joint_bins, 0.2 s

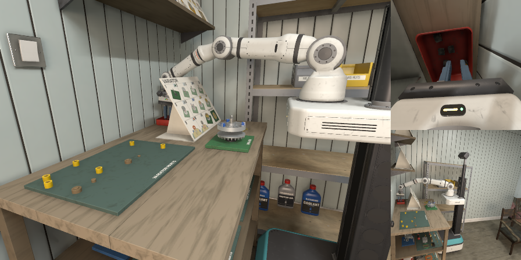R joints 13 77 40 2 59 77, 809 -167 878, 10 1 -100, 100 -1 10, 21. Torso joints 603. Base. Camera 200 888 1117, 37 -89 -26, -93 -38 -2

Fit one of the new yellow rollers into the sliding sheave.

128 128 128 128 128 128 50 128 128 128 128
